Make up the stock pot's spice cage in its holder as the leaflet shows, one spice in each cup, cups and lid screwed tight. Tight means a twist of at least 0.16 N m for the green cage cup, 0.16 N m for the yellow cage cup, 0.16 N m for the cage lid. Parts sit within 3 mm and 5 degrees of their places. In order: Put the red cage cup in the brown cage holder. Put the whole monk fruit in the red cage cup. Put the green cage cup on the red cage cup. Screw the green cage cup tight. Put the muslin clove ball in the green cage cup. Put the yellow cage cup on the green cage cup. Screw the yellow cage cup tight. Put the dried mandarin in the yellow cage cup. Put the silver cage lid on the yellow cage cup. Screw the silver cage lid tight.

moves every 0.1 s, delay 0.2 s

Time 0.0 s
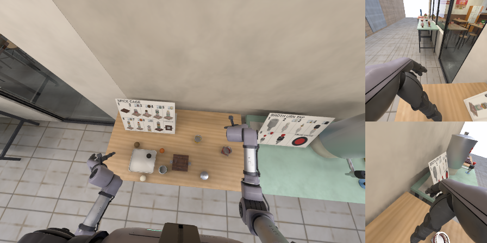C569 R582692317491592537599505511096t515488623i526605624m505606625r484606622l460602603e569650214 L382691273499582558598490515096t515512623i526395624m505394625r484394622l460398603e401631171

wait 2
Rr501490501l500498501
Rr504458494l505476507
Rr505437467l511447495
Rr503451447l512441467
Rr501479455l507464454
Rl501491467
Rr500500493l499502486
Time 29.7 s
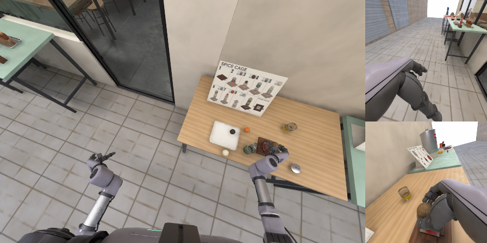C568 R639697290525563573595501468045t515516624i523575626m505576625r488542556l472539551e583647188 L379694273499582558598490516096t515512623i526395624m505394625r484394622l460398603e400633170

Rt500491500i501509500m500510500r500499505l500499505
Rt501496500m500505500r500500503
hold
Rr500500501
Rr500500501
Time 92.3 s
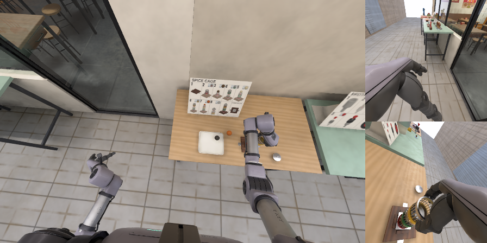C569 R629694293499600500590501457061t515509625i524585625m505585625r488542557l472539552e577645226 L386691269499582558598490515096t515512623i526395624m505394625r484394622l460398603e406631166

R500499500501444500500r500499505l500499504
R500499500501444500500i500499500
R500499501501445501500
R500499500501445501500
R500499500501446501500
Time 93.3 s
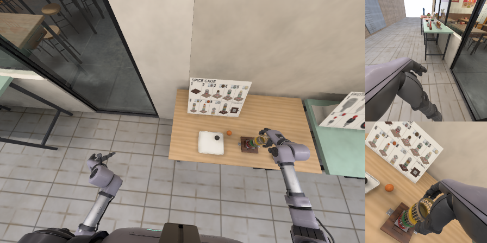C569 R628695292501600499487501599063t515508625i524586625m505586625r489540566l473538559e613630193 L386692269499582558598490515096t515512623i526395624m505394625r484394622l460398603e406631166

R500498501500448502500
R500498501499446502500
R500498502499444501500
R500498501499447501500
R499498500499457501500
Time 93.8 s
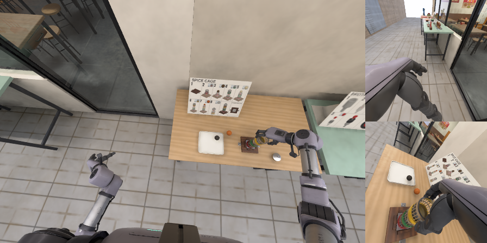C569 R629694292501600500410501544063t515508625i524586625m505586625r489540566l473538559e612628220 L386692269499582558598491515096t515512623i526395624m505394625r484394622l460398603e406631166

R498498500499471501500
R498498500498486500500
hold
hold
hold
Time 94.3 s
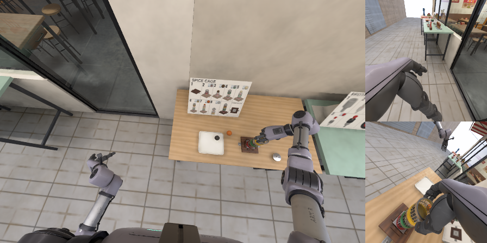C569 R629694293500600501401500489063t515508625i524586625m505586625r489540566l473538559e606625238 L386692269499582558598491515096t515512623i526395624m505394625r484394622l460398603e406631166

Rt500502500i500497500m500497500
Rt500504500i500495500m500495500
Rt500504500m500495500
Rt500504500i500495500m500495500
Rt500499500i500495500m500495500
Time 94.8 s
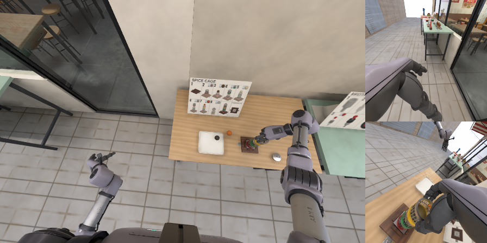C569 R629694293500600500401500489056t515510625i524582625m505582625r489540566l473538559e606625238 L386692269499582558598490515096t515512623i526395624m505394625r484394622l460398603e406631166

Ri500495500m500495500
Rt501505500i500498500m500498500
Rt501518498i500495499m500495498r500500498l500500499
Rt502529495i499490498m500490497r500500497l500500497
Rt502530494i499487498m500487496r500500497
R500500500500506500500t502530493i499484497m500484496r500500497l500500498
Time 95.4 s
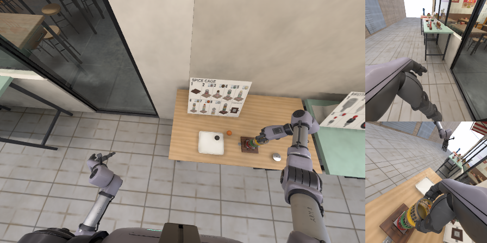C569 R629694293500600500401500489051t515512624i523578625m505578625r489540565l473538558e606625238 L386692269499582558598490515096t515512623i526395624m505394625r484394622l460398603e406631166

R500501500500519500500t503530494r500500497l500500498
R501501500500534500500r500500497l500500498
R500501500501546500500r500500497l500500498
R500501499501555500500
R500501499501556501500r500501498l500501498
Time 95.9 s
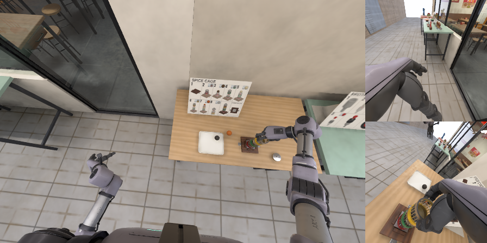C569 R629694293501600499407501536050t514513624i523578625m505578625r489540559l473538554e612628221 L386691269499582558598490515096t515512623i526395624m505394625r484394622l460398603e406631166

R500501500501554501500
R499501499501553500500
R499501499501550500500r500501498l500501499
R499501500501549500500
R500501500501549499500
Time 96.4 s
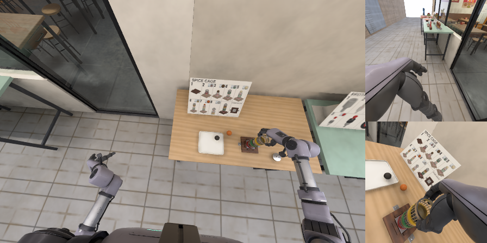C569 R629694293499600499480501598050t514513624i523578625m505578625r488541557l473539552e614630193 L386692269499582558598490515096t515512623i526395624m505394625r484394622l460398603e406631166

R499502500500552499500
R499502500500554499500
R500502500500555499500
R500502499500558499500
R499502499499558499500
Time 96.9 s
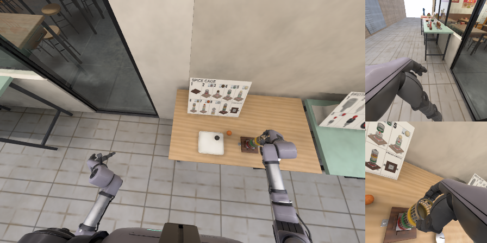C569 R629694293499600500563500578050t514513624i523578625m505578625r488542556l472539552e598642192 L386692269499582558598491515096t515512623i526395624m505394625r484394622l460398603e406631166

R499502499499556500500
R499502500499556500500
R499502499498557500500
R498502499498550500500
R498502499498539500500
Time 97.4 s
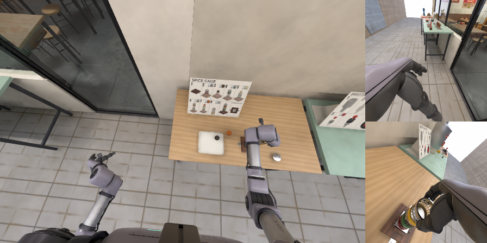C569 R629694293499600502596501473050t513513624i523578625m505578625r488542556l472539552e578647221 L386692269499582558598491515096t515512623i526395624m505394625r484394622l460398603e406631166

R498501499498524500500t507530494r500501500l500501499
R498501499499510500500
Rt512530494
hold
Rt511526495i499487498m500486496
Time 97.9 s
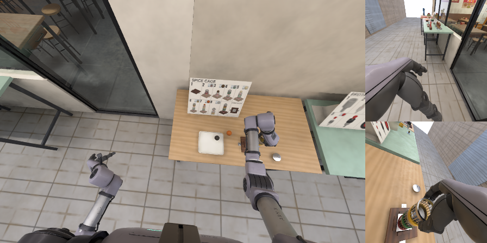C569 R629694293500600501579500439050t509513624i523578625m505578625r488543556l472540551e578643232 L386692269499582558598490515096t515512623i526395624m505394625r484394622l460398603e406631166

Rt504511499i499494499m500494499
Rt499500500i500501500m500501500
R499500500t499500500
Rt499500500m500501500
R499499500t500499500i500501500m500501500
R500498500t500498500i500502500m500502500
R500491500t501495500i501506500m500506500r500499502l500499502
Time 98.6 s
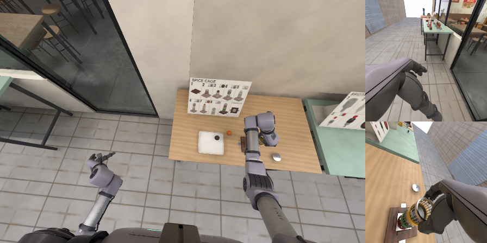C569 R629694293500600500579500439054t509511624i524580625m505580625r488543556l472540551e578643232 L386692269499582558598490515096t515512623i526395624m505394625r484394622l460398603e406631166

R499481500501499499500t504494500i501509500m500507500r500499505l501498505
R490475501506495496500t504497500i501506500m500505500r500497506l501497506
R477474502511491492500t504499500i500501500r500498506l500499505
R459485503517487489500r500499505l500500504
R446497506523483487500t502501500
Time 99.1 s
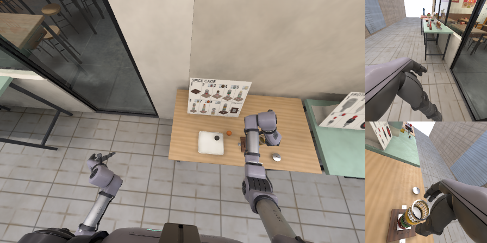C569 R626685293505600507582500443067t513506624i524589625m505587625r489540561l473538556e577645229 L386692269499582558598490515096t515512623i526395624m505394625r484394622l460398603e406631166

R442509505528481487500r500500502
R444516505531479488500
R455526503530480490500
R468536502528482493500
R480538500521485497500
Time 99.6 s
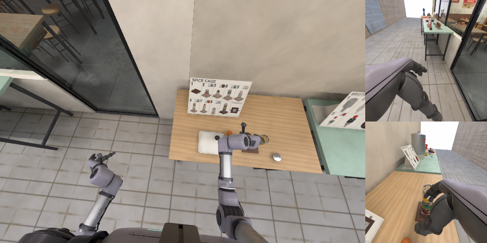C569 R599687298516583554596499473066t515507624i524587625m505587625r489540566l473538559e550653203 L386691269499582558598491515096t515512623i526395624m505394625r484394622l460398603e406631166

R491531499513490500500
R497518500507495501500
hold
hold
R500501500
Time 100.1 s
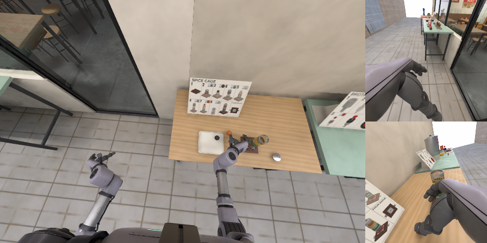C569 R591700299507564577600500491066t515507624i524587625m505587625r489540566l473538559e549652188 L386692269499582558598490515096t515512623i526395624m505394625r484394622l460398603e406631166

hold
R500504500e501503500 L500503500e500503500
R500510500e500510500 L500510500e500510500
R500518500e501518500 L500518500e501518500
R500524500e501521501 L500524500e502522500
R500525500e501521501 L500525500e503523501
